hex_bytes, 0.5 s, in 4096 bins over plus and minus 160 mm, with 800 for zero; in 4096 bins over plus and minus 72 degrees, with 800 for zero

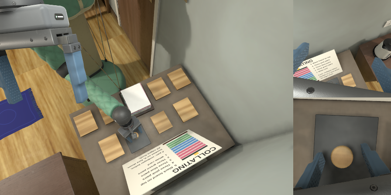R -44 1019 187, 27 92 -28, -72 0 -69, 64. L -153 269 113, 11 69 -72, -98 21 6, 110. Base. Camera 1859, 2 93 38, 100 -2 0

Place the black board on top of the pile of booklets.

8037FF8258008008006BF80080A7F3800800800000800800800
